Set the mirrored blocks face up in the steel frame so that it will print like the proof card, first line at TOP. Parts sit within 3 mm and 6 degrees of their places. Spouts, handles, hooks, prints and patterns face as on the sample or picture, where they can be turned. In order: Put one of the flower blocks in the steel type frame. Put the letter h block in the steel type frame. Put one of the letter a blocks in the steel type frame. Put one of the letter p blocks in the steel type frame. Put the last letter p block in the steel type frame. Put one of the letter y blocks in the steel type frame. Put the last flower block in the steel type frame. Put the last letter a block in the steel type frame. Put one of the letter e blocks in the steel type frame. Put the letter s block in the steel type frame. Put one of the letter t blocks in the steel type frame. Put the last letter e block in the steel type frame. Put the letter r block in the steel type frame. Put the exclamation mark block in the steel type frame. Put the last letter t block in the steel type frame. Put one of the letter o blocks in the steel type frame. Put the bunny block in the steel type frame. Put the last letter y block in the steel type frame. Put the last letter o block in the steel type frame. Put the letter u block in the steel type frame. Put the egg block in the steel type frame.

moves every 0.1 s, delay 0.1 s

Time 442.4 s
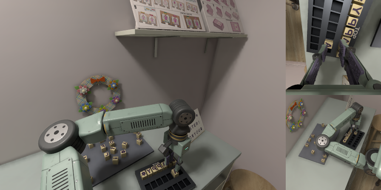C524 R530612334500600500434500575031e442564316

R486495516500460500500e492484489
R485496516500459500500
R485497516500460500500
R486497517500459500500
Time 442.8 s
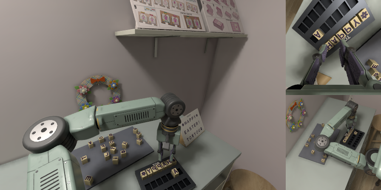C524 R525609340500600500405500531031e439557311

R486498516500460500500
R486498516500460500500
R486499516501460500500e497496495
R486499516501461501500e496505499
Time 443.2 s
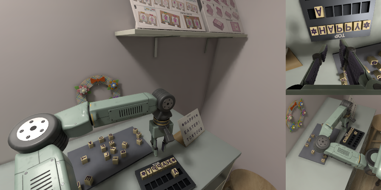C524 R517608349501600500407500462031e437552308

R485500516500460500500
R486500516500459500500
R486500516500460500500
R486500516500460500500e497505500
